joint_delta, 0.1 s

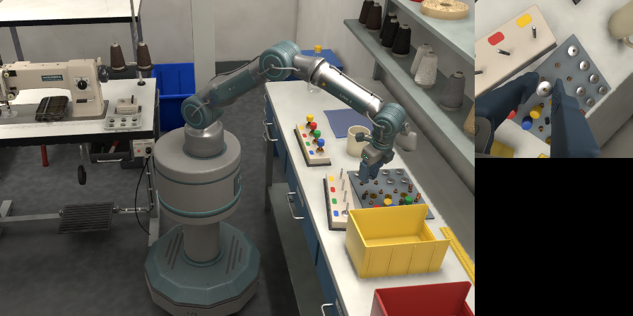R joints 26 45 66 13 78 17, 632 -239 83, -3 26 -97, 73 67 15, 28. Torso joints 14. Camera 357 -1580 1025, -10 82 -56, 99 12 0

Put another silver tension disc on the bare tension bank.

R556483507498505516495
